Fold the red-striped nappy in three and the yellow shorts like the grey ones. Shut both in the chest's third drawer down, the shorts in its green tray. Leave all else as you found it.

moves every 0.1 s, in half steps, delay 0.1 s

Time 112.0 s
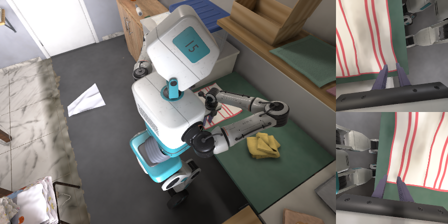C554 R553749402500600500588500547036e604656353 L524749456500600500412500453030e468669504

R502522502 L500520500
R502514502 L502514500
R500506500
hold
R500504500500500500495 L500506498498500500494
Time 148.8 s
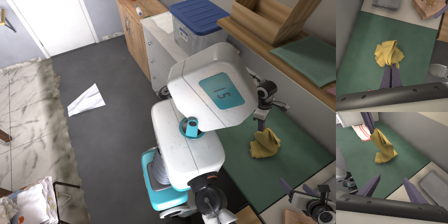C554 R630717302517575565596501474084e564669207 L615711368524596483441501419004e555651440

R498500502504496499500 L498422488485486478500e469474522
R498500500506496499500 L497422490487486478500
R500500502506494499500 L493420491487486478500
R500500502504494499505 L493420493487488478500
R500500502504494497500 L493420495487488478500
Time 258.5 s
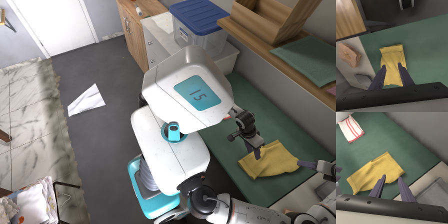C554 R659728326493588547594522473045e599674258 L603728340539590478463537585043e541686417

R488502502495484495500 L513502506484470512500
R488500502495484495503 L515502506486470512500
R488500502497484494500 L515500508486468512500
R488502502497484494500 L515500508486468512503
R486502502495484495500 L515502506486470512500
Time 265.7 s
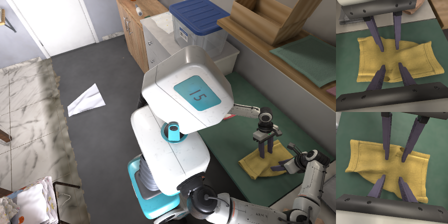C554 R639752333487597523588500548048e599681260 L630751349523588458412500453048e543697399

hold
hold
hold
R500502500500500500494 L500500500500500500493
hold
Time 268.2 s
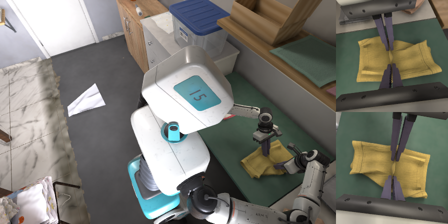C554 R639752333488597523588500548006e599681260 L630751349523588459412501453005e543697400

R500502502500500500495 L502500500500500500495
hold
hold
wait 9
R500502500500500500510 L500502500500500500510
R500502500500500500507 L500502500500500500506
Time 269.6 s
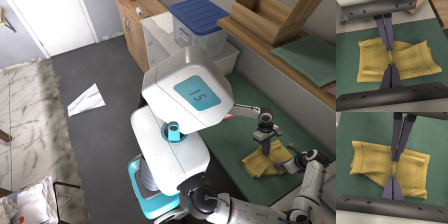C554 R639752333488597523588500548003e599681260 L631751349523588459412500453003e544697399

hold
hold
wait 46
R500502500500500500509 L500502500500500500509
hold
hold
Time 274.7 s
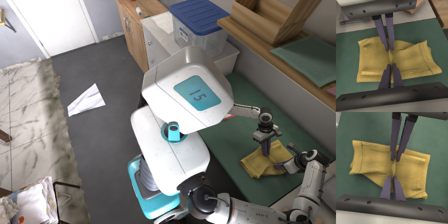C554 R639752333488597523588500548009e599681260 L630751349523588459412500453008e543697399

hold
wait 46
R502502500500500500509 L500500500500500500510
hold
hold
hold
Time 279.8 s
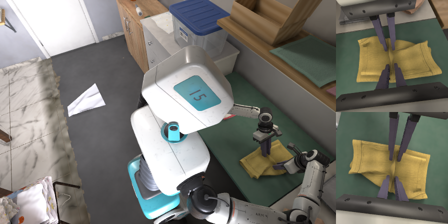C554 R639752333488597523588500548020e599681260 L630751349523588459412500453019e543697399

hold
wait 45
R500502500500500500509 L500502500500500502508
hold
L502502498500500500500
hold
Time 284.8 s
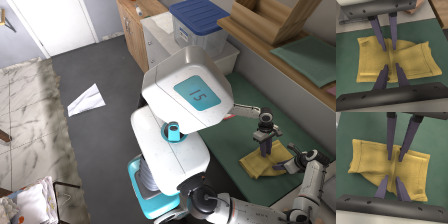C554 R639752333488597523588500548033e599681260 L630751349522588459412500453027e544697399

L500502500
hold
R500502500500500500509 L500502500500500500509
hold
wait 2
R500502500500500500509 L500502500500500500509
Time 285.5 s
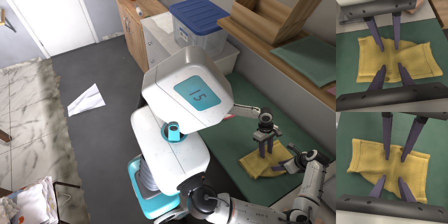C554 R639752333488597523588500548045e599681260 L630751349522588459412500453044e544697399

hold
hold
hold
R500502500500500500509 L500500500500500500509
hold
L500502500
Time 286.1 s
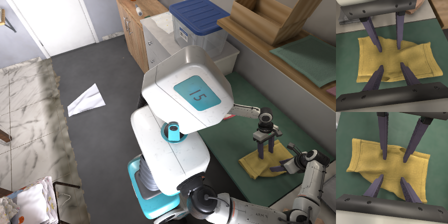C554 R639752333488597523588500548062e599681260 L630751349522588459412500453061e544697399

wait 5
R500496500 L500498500
R500490500 L500492502
R500480500 L498480502
R496468501500500500497 L497470505
R492462501 L490462514
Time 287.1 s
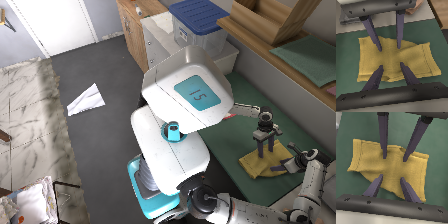C554 R639750333488597523588500548062e599680260 L630749350522588459412500453062e544696400

R488462500498502500494 L483456521
R471470498495500497500 L474460528e488494548
R455478498495500491495 L466466535e483500553
R447484497492500489500 L461472540
R443488498491500491497 L461478542
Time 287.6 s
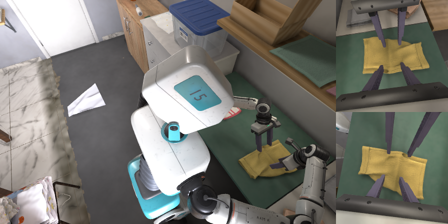C554 R633741333492598520588498547052e599676255 L624739356523588459412501452062e541696411

R443490498491500491500 L462482544
R445492496493500491500 L460484544
R445498496493500491500 L460488544
R447504495493500493495e499488496 L460490546
R451508495493502493500e500490498 L460492548
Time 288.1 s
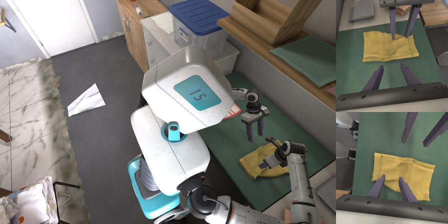C554 R617739332502599513588492547049e597674250 L613733368523588459412501452062e533699424

R451512497495502495500 L462494548
R455516496495500495500 L464494545
R459522496495500495500 L468496543e468498533
R465520497495500497500 L473498536e472496528
R473518498496500499500 L480498529
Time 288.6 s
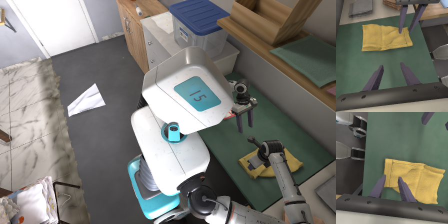C554 R604743330509599508588489547044e597673250 L603732381523588459412501452062e523701435

R483514496498500498500 L487500520
R490508499 L491502511
R496506501
R498508500
R500512500 L500500500
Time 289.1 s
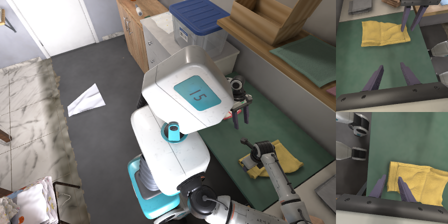C554 R600746330511599506588488547044e597674251 L599732386523588459412500453062e519701439

R500516500
R500520500
R500520500
R500518500
R500518500
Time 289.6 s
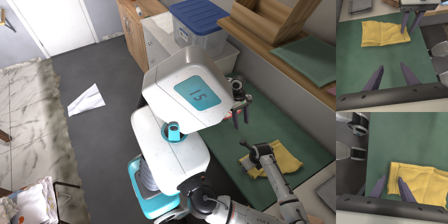C554 R600750330510599506588488547044e597676252 L599732386522588459412500453062e519701439

R500514500
R500508500
R500504500
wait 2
R500504500500500500494
R500504500500500498490
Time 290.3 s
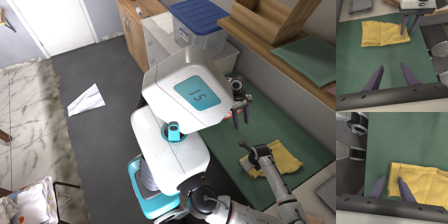C554 R600753330510599506588488547044e597677252 L599732386523588459412500453062e519701439

R502504502502500498500
R504504501502500498486
R504504501502500498500
R504502501502500498495
R504502501501500496500
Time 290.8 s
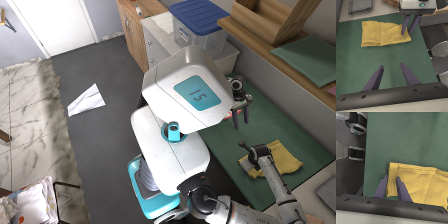C554 R600753330512599506587486547030e597678251 L599732386522588459412500453062e519701439

R504504501501500496496
R504502501501500496500
R506502501501500496495
R506504503503500495500
R505504503503500495495
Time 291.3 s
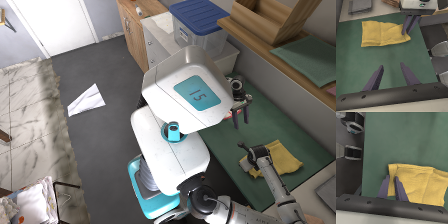C554 R601753331516598508587482547019e597678251 L599732386523588459412500453062e519701439

R504502501503500495500
R506504501503500494495
R506504501505500491500
R504504501505500491494
R506504501505500489500
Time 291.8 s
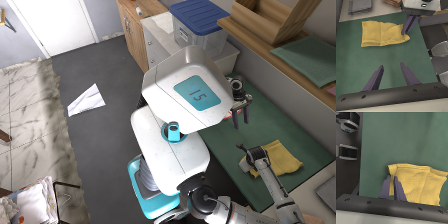C554 R602753332522597512585475546013e597678249 L599732386523588459412500453062e519701439

R506504501506500487494
R504504501507500489494
R504504501505500491494
hold
hold
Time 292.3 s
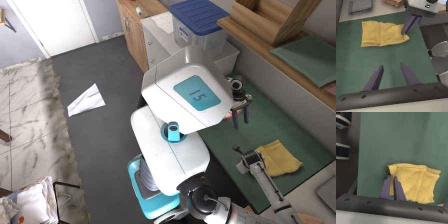C554 R603753332531593517582464545011e596679247 L599731386523588459412500453062e519701439

hold
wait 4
R504502501
R506500501502500498500
R506494501
R502486500
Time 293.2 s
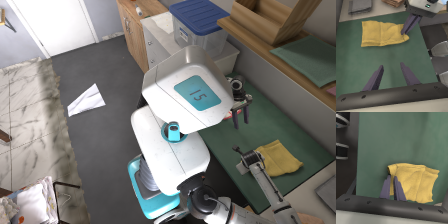C554 R603752332532593518582463544011e596679247 L599732386522588459412500453062e519701439

R500480500500502498500
R500480502502500498500
R500480502502500498500
R500480500
R500480500500500498500
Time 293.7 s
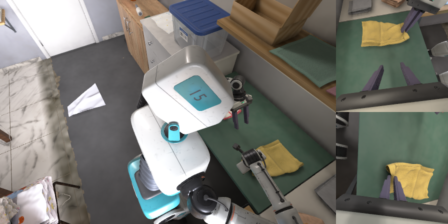C554 R604747332534592518581461543011e595678246 L599732386522588459412500453062e519701439

R502480500
R502482500502500498500
R500486500
R500490500
R500492500
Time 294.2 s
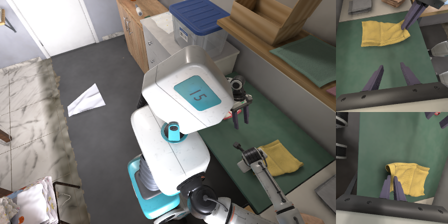C554 R604742332536591519581460543011e595676246 L599732386522588459412500453062e519701439

hold
hold
hold
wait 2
R498506500498500502500
R498512498497500505500
